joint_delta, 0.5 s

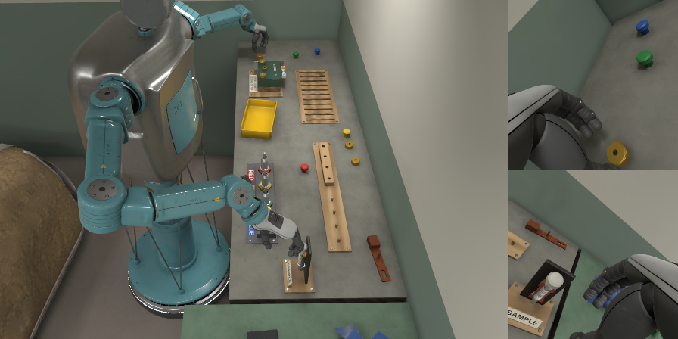R joints 95 72 -102 109 58 -52 50, 509 -360 202, 0 0 -100, 100 0 0, 42, tips 15 18 124, 24 75 126, 7 76 125. L joints -26 50 52 60 45 -48 16, 163 818 58, 0 0 -100, -38 -93 0, 45, tips 15 -17 124, 24 -77 125, 6 -77 125. Torso joints 360. Base. Camera 619 -1015 1139, -18 68 -71, 97 25 -1

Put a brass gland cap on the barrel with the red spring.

R500500500500500500500501t500500500m500500500 L521499479471498524490498t500497500i500503500m500502500 B500500500
